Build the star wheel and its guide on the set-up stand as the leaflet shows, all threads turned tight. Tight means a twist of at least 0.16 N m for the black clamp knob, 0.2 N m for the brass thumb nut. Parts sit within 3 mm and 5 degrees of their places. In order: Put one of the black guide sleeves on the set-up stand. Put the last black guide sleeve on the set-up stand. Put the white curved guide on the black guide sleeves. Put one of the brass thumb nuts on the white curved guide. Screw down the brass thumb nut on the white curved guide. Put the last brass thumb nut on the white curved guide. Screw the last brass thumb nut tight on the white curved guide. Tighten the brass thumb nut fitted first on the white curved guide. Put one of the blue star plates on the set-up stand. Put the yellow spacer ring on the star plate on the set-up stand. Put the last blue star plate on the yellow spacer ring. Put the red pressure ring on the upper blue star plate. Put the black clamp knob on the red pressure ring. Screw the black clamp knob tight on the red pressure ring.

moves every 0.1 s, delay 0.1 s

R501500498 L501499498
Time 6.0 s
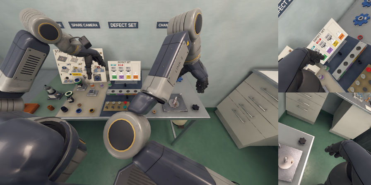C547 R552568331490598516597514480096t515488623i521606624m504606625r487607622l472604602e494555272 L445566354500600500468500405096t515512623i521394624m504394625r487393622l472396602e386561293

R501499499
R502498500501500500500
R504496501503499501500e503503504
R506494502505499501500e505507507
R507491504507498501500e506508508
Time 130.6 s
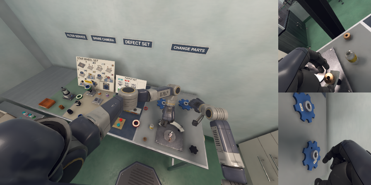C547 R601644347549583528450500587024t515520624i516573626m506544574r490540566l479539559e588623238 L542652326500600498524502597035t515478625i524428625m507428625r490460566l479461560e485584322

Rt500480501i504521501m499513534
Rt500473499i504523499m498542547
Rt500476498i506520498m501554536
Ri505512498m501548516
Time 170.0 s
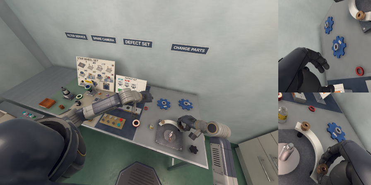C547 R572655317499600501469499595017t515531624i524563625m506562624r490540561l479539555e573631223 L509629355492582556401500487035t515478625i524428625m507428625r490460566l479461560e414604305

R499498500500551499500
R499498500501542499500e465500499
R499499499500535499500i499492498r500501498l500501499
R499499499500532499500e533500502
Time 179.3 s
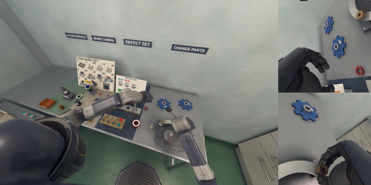C547 R572655317501600501589498546017t513530624i524562625m506562625r490542556l478542551e571631233 L509629354492583556401500487035t515478625i524428625m507428625r490460566l479461560e414604305

R500500497499470501500t501498500i501504500m500503500
R500500498499463500500t501497500i500505500m500504500
R500499499500462500500t501496500i499505500m500505500r500500503l501500502
R500498500501463500500m500504500r500500504l501499505
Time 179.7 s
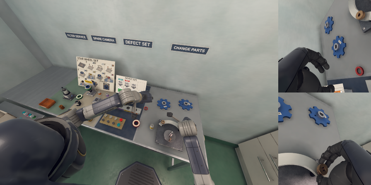C547 R572656317500600500567500574024t514527624i525566625m506566625r490541557l478540552e560633224 L509629354492582556401500487035t515478625i524428625m507428625r490460566l479461560e414604305

R500499500501464499500
R500500499501460499500
R501501499501452500500i500501501r500500502l500500502
R502500499500445500500
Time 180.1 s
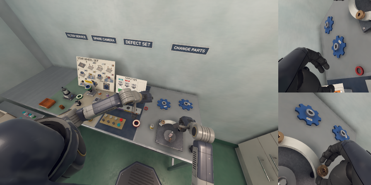C547 R572655317500600501517499599030t515524624i524569625m506570625r490541561l479539556e551634221 L509629355493583556401500487035t515478625i524428625m507428625r490460566l479461560e415604305

R501500498500441500500r500500502l500500502
R501500497500440501500r500500502
R500500498499440501500r500500502
R500499499499440500500t500504501i500493500m500495500r500500502l501500501
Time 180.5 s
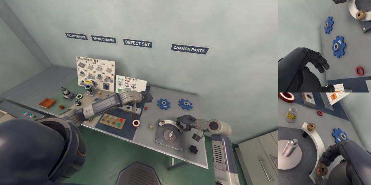C547 R572655317499600501437498577031t515524624i524570626m506570625r490541564l478539558e580629226 L509629355492582556401500487035t515478625i524428625m507428625r490460566l479461560e414604305

R500499499500440500500
R499499499500441501500t500504500i500493499m500495500
R499499499500441501500t500506500i500497500m500495500
R499498500500462500500t500505499i499496499m500498499
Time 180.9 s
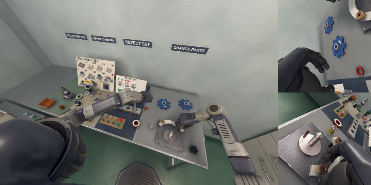C547 R572656317498600499400498499022t515528625i524564626m506565625r490541566l479539559e599614246 L509629354492582556401500487035t515478625i524428625m507428625r490460566l479461560e414604305

R500499499500506500500t501512497i499493498m500496498r500500498l500500498e501501496
R500500498501540500500t501519493i498488496m500493496r500500497
R500499497501552500500l500500497
R499499498500554500500t504520493i498488496m500491496r500500497
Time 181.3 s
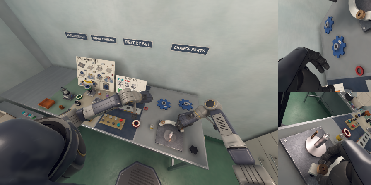C547 R572655316498600499400498495017t514530624i524562625m506563625r490541564l479539558e600613246 L509629354492583556401500487035t515478625i524428625m507428625r490460566l479461560e414604304

R499499500500554500500m500490496r500500497l501501498e467529458
R499498501500543500500t508520494m499489496l501501498
R500497500500522500500t509520494r500500497l500501498
hold
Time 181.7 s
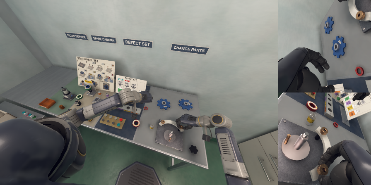C547 R572655317498600501423498564016t510531624i525560625m507563625r490541561l479540555e587625229 L509629355492582556401500487035t515478625i524428625m507428625r490460566l479461560e414604305

Rt511518494i498491497m500491496r500501497l500500498
R500498500t511517495i498492498m500492497l500501498
Rt506509498i498496499m500496499r500500499l500500499
Rt499501500i499499500m499500500r500499501l500500501
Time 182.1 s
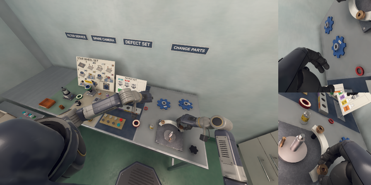C547 R572655317498600501427498568016t511531624i525560625m506562625r491541558l479541553e585626228 L509629355492583556401500487035t515478625i524428625m507428625r490460566l479461560e414604305

Rt499499500i500501500m500501500
Rt499498500i500502500m500503500
Rt500497499i500503499m500504499
R500500499t501494500i500508499m500507500r500500502l500500501
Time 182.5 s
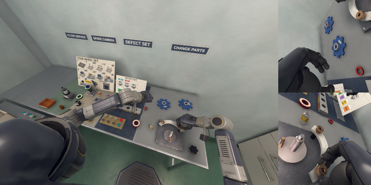C547 R572655317498600501427498568021t510528624i525563626m506565625r491540559l478541554e586626228 L509629355492582556401500487035t515478625i524428625m507428625r490460566l479461560e414604305

Rt503494500i499510499m500506500l501498503
Rt504496500i499507500
Rm501502500r500500502l501498503
Rt502499500l500500502
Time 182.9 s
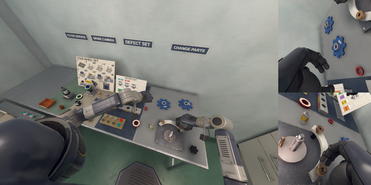C547 R572655317498600501427498568034t513522624i524572625m506571625r491540561l479539556e586626228 L509629354492583556401500487035t515478625i524428625m507428625r490460566l479461560e414604305

R499499499r499500502l500500502
R500497499r499500502
R500496499501496500500l500500502
R500496498501486502500t501500500r500500502
R500498498502475504500r500500502
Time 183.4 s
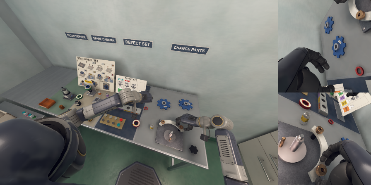C547 R572654317498600501425498566036t514521624i524572625m507572625r490540564l479539559e586626229 L509629354492583556401500487035t515478625i524428625m507428625r490460566l479461560e414604305

R501502498503465506500r500500502
R501503499503465506500
R501502500502475504500
R499501499501487502500
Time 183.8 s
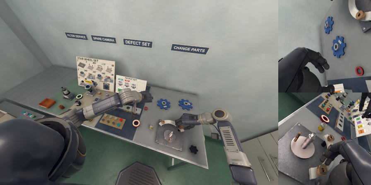C547 R572655317490599502404490527036t515521624i524572625m507572625r490540566l479539560e596619238 L509629355492582556401500487035t515478625i524428625m507428625r490460566l479461560e414604305

R499500498
R499500498500499500500
hold
hold
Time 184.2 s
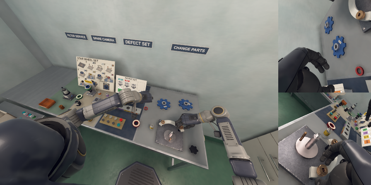C547 R572655316488599501402488515036t515521624i524572625m507572625r490540566l479539560e597617241 L509629354492582556401500487035t515478625i524428625m507428625r490460566l479461560e414604305

R501500500t500507500i500493500m500496500
R501499500501501499500t500509500i500491500
Rt500504500i500496500m500496500
Rt500503500i499496500m500496500
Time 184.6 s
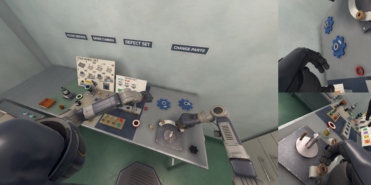C547 R572655317488599502402488515026t515526624i524567625m507569625r490540566l479539560e597617241 L509629354492583556401500487035t515478625i524428625m507428625r490460566l479461560e414604305

Rt500503500m500496500
Rt500499500i499500500m500501500
Rt501511497i499495498m500496498r500500499l500500499
Rt502518494i499491497m499493497r500500497l501500497
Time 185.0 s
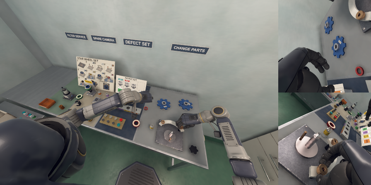C547 R572655317489599502402488515022t515528624i523565625m507566625r490540566l479539560e597617240 L509629354492582556401500487035t515478625i524428625m507428625r490460566l479461560e414604305

Rt501514496i499493498m499494498
Rt502515495i499491498m500494498r500500497l501501497
Rt502519494i499490497m500492497r500500497l501501497
Rt503522492i498488496m500491496
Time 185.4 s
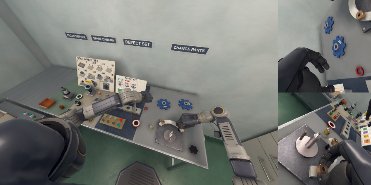C547 R572655317489599502402488515018t515531623i524563625m506564624r490540562l479539556e597617240 L509629354492582556401500487035t515478625i524428625m507428625r490460566l479461560e414604305

Rt503521493m499491497r500500497l500500498
Ri498489497r500501497l500500498
Rt504526490i498486495m500489496l500500498
Rt505531487i498484494m500487494r500501498l500501498
R499500499t505533486i497483494m500486494r500501498
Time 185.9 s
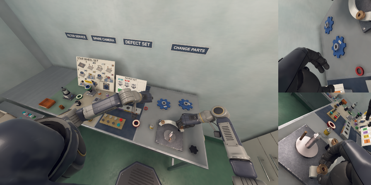C547 R572655317489599502402488515017t514531623i524563625m506563624r490541558l479540553e597617240 L509629354492582556401500487035t515478625i524428625m507428625r490460566l479461560e414604305

Rt505533485i497482493m499485493l500501499
R499499499500501500500t504526489i497486495m499488495r500501499l500501499
R499499499500506500500t505527489r499501499
R499499499500512500500t504523492i498487496m500490496l500501499
R499499499500514500500t505527490i498485495m501489496r499501499e493507486
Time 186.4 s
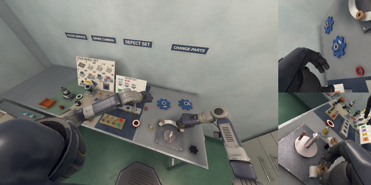C547 R572655317489599503403489521016t513531623i524563625m505562624r490542556l478541551e596618239 L509629354492583556401500487035t515478625i524428625m507428625r490460566l479461560e414604305

R499500499500515500500t507530487i497483494m500487494
R499500499500515500500t507532485i496482493m500485493r500501500
R499500499500515500500t508531487i497484494m499486494
R499500500500515500500t508530487
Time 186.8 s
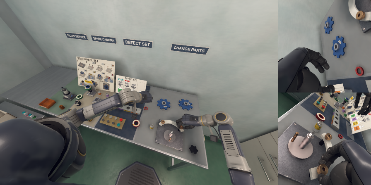C547 R572655317490599505410489542016t512532623i523562625m506563624r490543556l478542551e592622233 L509629355492582556401500487035t515478625i524428625m507428625r490460566l479461560e414604305

R499499500500514500500
R499499500501514500500t509528488i497486494m500487494
R499500500501515500500t510527489i497487495
R500499500500515500500t511526490i497488496m500488495
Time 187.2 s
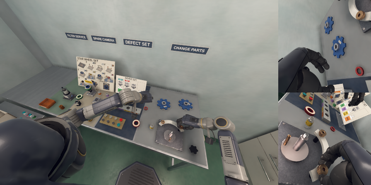C547 R572655317491599507421488560015t510532623i525560624m506563625r490543556l478542551e585626228 L509629355492582556401500487035t515478625i524428625m507428625r490460566l479461560e414604305

R500499500500515500500t513526490
R500499500500515500500t513525491i496489496e482507491
R500499500500515500500t514524491
R500500500500510500500t514523492i497490496m500489495
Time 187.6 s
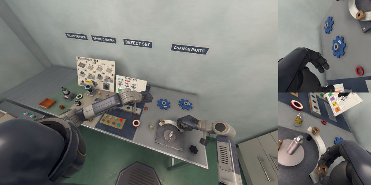C547 R572655316492599509436488576015t509532623i524560625m506563625r490543556l478542551e577630224 L509629355492582556401500487035t515478625i524428625m507428625r490460566l479461560e414604305

Rt515523492
Rm499489495
Rt515523492
hold
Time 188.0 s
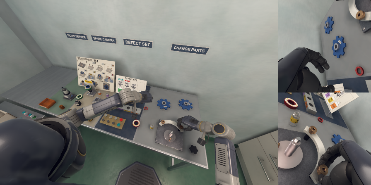C547 R572655317493599509440488579016t511531624i524560625m506563625r490543556l478542551e574631223 L509629355492582556401500487035t515478625i524428625m507428625r490460566l479461560e414604305

Rt514524491
Rt513526490i497489496m500488495
hold
Rt510521493i498491497m500490496
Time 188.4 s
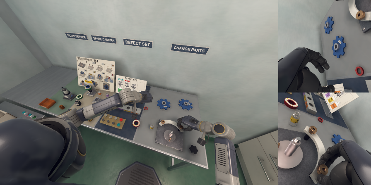C547 R572655317493599509440488579016t513531624i524561625m507563625r490543556l478542551e574631223 L509629355492582556401500487035t515478625i524428625m507428625r490460566l479461560e414604305

Rt504507498i499497499m499497499
Rt500499500i500501500m499501500
Rt500498500i500502500m499502500
Rt501497500i500503500m500503500
Rt501496500i500504500m500504500
Rt502492500i500509500m500506500r500498503l501498503
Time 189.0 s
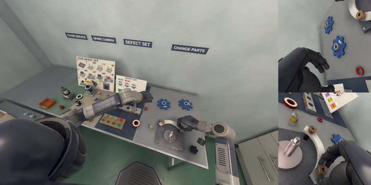C547 R572655317493599509440488579021t512528624i525563625m506565625r490543556l478542551e574631223 L509629355492583556401500487035t515478625i524428625m507428625r490460566l479461560e414604305

Rt503492500r500497504l500499503
Rt503493500i499505500r500499505l501498506
Rt502497500r500500503l500499504
R500499499t500501500m501501500r500500502
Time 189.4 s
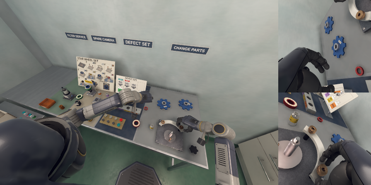C547 R572655317493599509440488579036t515520624i524572625m506571625r490541560l478540554e574631223 L509629355492582556401500487035t515478625i524428625m507428625r490460566l479461560e414604305

R500497499r500500502l500500502
R500496499500498500500r500500502
R500496499500492500500r500500502l501500502
R500498499500484499500r500500502
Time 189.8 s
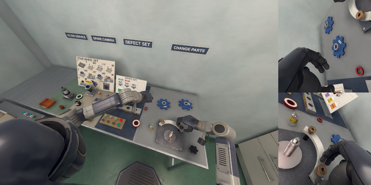C547 R572654317493599509439488579036t515521624i523572625m507572625r490541563l478540558e575630223 L509629355492583556401500487035t515478625i524428625m507428625r490460566l479461560e414604305

R500500499500471499500r500500502
R500500500500462500500
R501501501500463501500r500499501
R500502500500468501500
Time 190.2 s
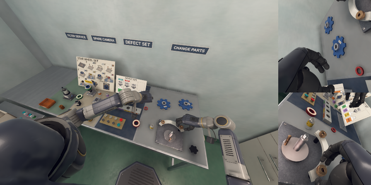C547 R572654317491599505414489549036t515521624i523572625m507572625r490541565l479540559e590624231 L509629355492582556401500487035t515478625i524428625m507428625r490460566l479461560e414604305

R499502499501478500500
R499501499501488500500e510490512
R499500498500495500500
hold
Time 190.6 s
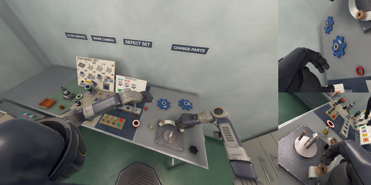C547 R572655317489599502402488516036t515521624i523572625m507572625r490540566l479540559e597617240 L509629354492583556401500487035t515478625i524428625m507428625r490460566l479461560e414604304

hold
hold
R500500500t500507500i500493500m500492500
R500500499500500501500t500511500i500489500m500489500
Rt500510500i500490500m500490500
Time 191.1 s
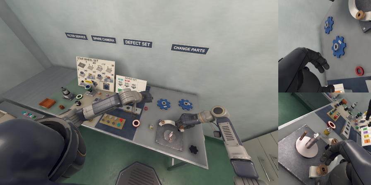C547 R572655317489599502402489515033t515522624i524571625m507570625r490540566l479540559e598617240 L509629354492583556401500487035t515478625i524428625m507428625r490460566l479461560e414604305

Rt500502500i500495500
Rt501504499i500498499m499497499
Rt502518494i499492497m499491496r500501498l500500498
R500500499t504530488i498486495m499485493r500500497
Rt504533486i497484494m499484492r500500497l501500497
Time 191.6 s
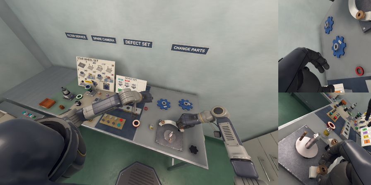C547 R572655317488599502402488515018t515529624i524562625m506562625r490540565l479540559e598617240 L509629354492582556401500487035t515478625i524428625m507428625r490460566l479461560e414604305

Rt504533486i497483494m499483492r500500497
R499499499500501500500m499482492r500500497l501501498
R499499499500506500500r500500497l500500498
R499499499500512500500t504531487i497484494m500484492r500500497l500500498
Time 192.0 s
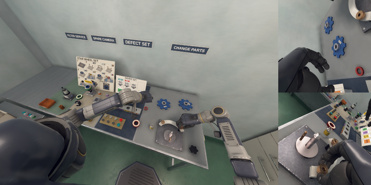C547 R572655317488599502402488516015t515531624i524561625m505561625r490540561l479540556e598617240 L509629354492582556401500487035t515478625i524428625m507428625r490460566l479461560e414604305

R500499500500514500500t504528489i497486495m501486493l500500498
R500499500500515500500t505525490i497488495m501487493r500501497l500501498
R500499500500515500500t506523492i498489496m501487494l500501498
R500499500501515500500t506521493i498490497m500487495
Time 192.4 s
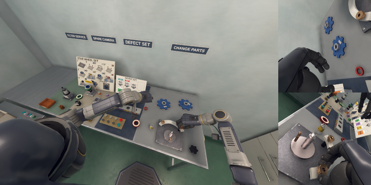C547 R572655317488599503407488534016t512531624i524561625m506562625r490540558l479540553e594621235 L509629355492582556401500487035t515478625i524428625m507428625r490460566l479461560e414604305

R500499500501515500500t508521493i498491497m499487494r500501499l500501499
R500499500500515500500t508520493i498492497
R500500500500515500500t510519494i498493497m498488494r500501499
R501500501500516499500t511518495r499501499
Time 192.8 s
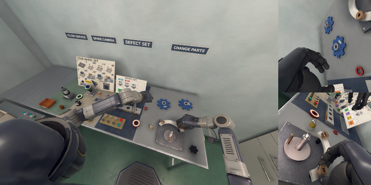C547 R572655317489599506416488553016t509531623i524560625m507563626r490541557l478542551e588625230 L509629355492582556401500487035t515478625i524428625m507428625r490460566l479461560e414604305

R500499500500516499500t512520494i498492498m500488495r499502499
R499499499500515500500t512523492i497488496m500487495e483508490
R499499498500515500500t512525490i497487495
R499499499500514500500t512525491m499487494
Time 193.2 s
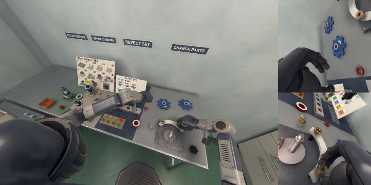C547 R572655317492599508430488570016t511531624i525561625m507562625r490543556l478542551e580628225 L509629355492583556401500487035t515478625i524428625m507428625r490460566l479461560e414604305

R500499499500509500500t511524492i497488496
hold
Rt512523492i497490496m499487494
Rt512521492m499488494
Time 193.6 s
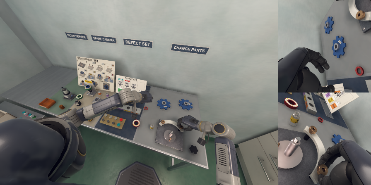C547 R572655317493599509440489579016t512530624i524560625m506562626r490543556l478542551e575630223 L509629355492582556401500487035t515478625i524428625m507428625r490460566l479461560e415604305

Rt512520493i498491497m499489495
hold
Rt512523492i498490496m500487494
Ri497489496
Rt508518495i498492497m500490496
Rt503506499i499497500m499497499
R500500499t500499500i500501500m499501500
Rt500498500i500502500m499502500
Rt501497500i500503500m499503500
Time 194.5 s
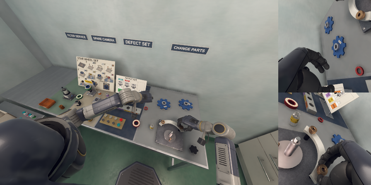C547 R572655317493599509440489579019t512529624i524562626m506564626r490543556l478542551e575630223 L509629355492582556401500487035t515478625i524428625m507428625r490460566l479461560e414604305

Rt501496500i500504500m500504500
R500500499t502492500i500509500m500507500r500498504l501498503
Rt502491500r500499503l500499503
Rt502491501i499505500r500498507l501498506
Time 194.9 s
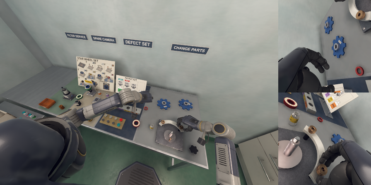C547 R572655317493599509440489579030t514524624i524569625m506570626r490542558l478541553e575630223 L509629355492583556401500487035t515478625i524428625m507428625r490460566l479461560e414604305

Rr500500504l500499503
Rt500501500r500500504l500500503
R499498499t500504500r500500502l500500502
R499496499500499500500r500500502l501499502
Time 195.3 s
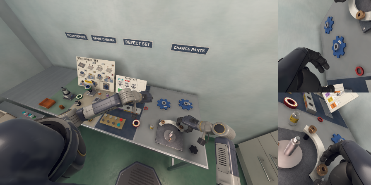C547 R572655317493599509440489579038t515519624i523572625m506572626r490541563l478540557e575630223 L509629355492583556401500487035t515478625i524428625m507428625r490460566l479461560e414604305

R500496499501492500500l501500501
R501497499501483500500r500500501l501500501
R501499499500472500500r500499501
R500500500500463500500
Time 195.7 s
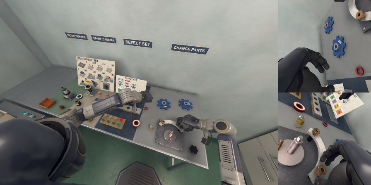C547 R572654317491599508427488567035t515521625i523572625m506572626r490541565l479539559e581628225 L509629355493582556401500487035t515478625i524428625m507428625r490460566l479461560e415604305

R500501501500462500500r500499501
R500502500500468501500
R500502499500478501500e517484522
R499501499500488500500
